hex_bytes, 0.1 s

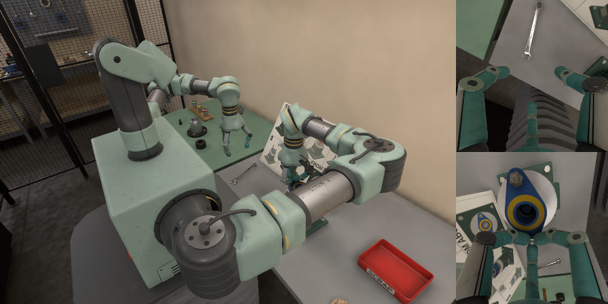R 159 596 663, 0 100 0, -98 0 19, 8, tips 0 -12 132, 10 6 132, -10 6 131. L -32 559 849, 0 100 0, 100 0 6, 81, tips 0 49 147, 42 -24 147, -42 -24 147. Base. Camera 758, -6 57 82, 99 10 0

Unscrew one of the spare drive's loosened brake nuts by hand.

8017FF7F97FE80152AFFF8008008008008008008008008008008008008008008006D5800800800800800800800800800800800800
